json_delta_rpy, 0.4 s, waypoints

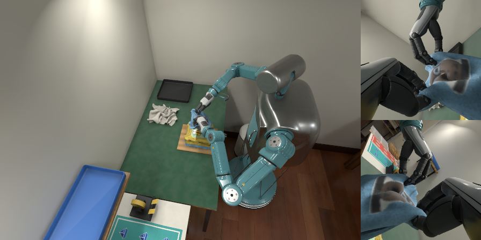R 471 -68 216, 42 28 -86, 42 78 46, 2, tips 16 42 122, 20 59 124, 4 59 124. L 471 45 215, 42 -28 -86, -43 78 -46, 0, tips 16 -42 122, 22 -58 125, 4 -56 124. Base. Camera 389 764 1195, 15 -60 -78, -98 -18 -5

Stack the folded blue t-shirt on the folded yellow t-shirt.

{"right": {"position": {"x": -19.2, "y": -1.6, "z": -23.6}, "rotation": {"roll": 0.0, "pitch": 0.5, "yaw": 0.0}, "grip": 0.00, "thumb": {"thumb_x": 1.3, "thumb_y": 14.6, "thumb_z": -6.0}, "index": {"index_x": -0.4, "index_y": -12.5, "index_z": -5.1}, "middle": {"middle_x": 0.4, "middle_y": -6.6, "middle_z": -3.0}}, "left": {"position": {"x": -19.1, "y": -1.0, "z": -23.0}, "rotation": {"roll": 0.2, "pitch": 0.2, "yaw": 0.0}, "thumb": {"thumb_x": 1.4, "thumb_y": -16.0, "thumb_z": -7.0}, "index": {"index_x": -1.3, "index_y": 14.1, "index_z": -6.0}, "middle": {"middle_x": 0.4, "middle_y": 5.3, "middle_z": -2.5}}, "base": {"forward": 0.0, "left": 0.1, "turn_left": 0.0}}
